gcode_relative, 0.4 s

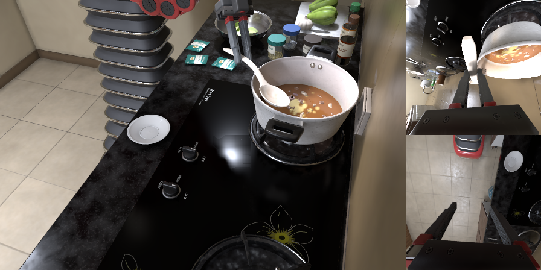R 601 116 380, 0 0 -100, 0 100 0, 80. L 324 597 220, 60 38 -70, -67 71 -20, 18. Camera 1010 768 665, -66 -27 -70, -34 94 -4

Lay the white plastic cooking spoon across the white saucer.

T2 G91 G1 X17.3 Y-23.4 Z-9.4 A3.3 B2.8 C-15.2 S0.2
